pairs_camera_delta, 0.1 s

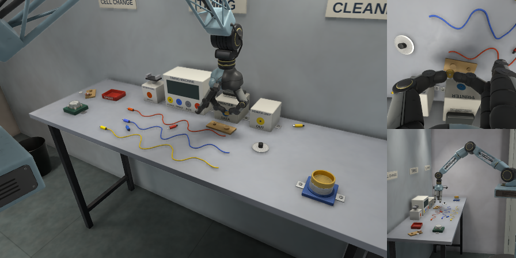R 123 -64 1032, 6 85 53, -87 -21 44, 12, tips 0 -22 158, 30 104 173, 0 14 160, -30 101 173. Camera 578, -5 -85 -52

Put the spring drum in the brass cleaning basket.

position x=+31 y=+21 z=-40 rotation rx=-0.2 ry=+1.5 rz=+1.1 grip=-12 thumb thumb_x=+0 thumb_y=+4 thumb_z=-2 index index_x=+0 index_y=+5 index_z=-4 middle middle_x=+0 middle_y=-6 middle_z=-3 ring ring_x=+0 ring_y=+0 ring_z=+0
